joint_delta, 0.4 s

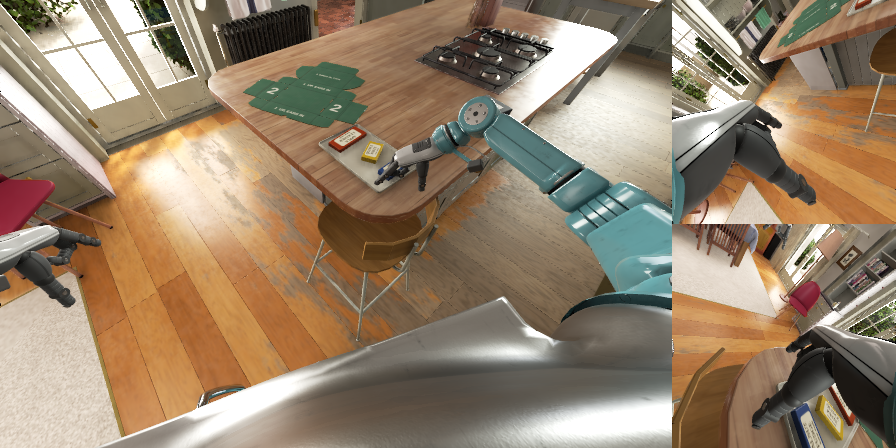R joints 38 54 -32 84 96 -70 -58, 478 -321 1013, 4 8 -100, 41 91 9, 72, tips 15 -12 123, 16 106 124, 6 44 75. L joints 9 49 6 121 51 -84 15, 423 360 1066, -2 -5 -100, -99 13 2, 72, tips 15 12 123, 16 -106 124, 6 -44 75. Torso joints 428. Base. Head -18 55. Camera 102 -22 1474, 55 -18 -82, -31 -95 0

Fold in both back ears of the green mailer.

R500500500499500500499500t500500500i500500500m500500501 L643417307394561561359500t500500500i500500500m500500501
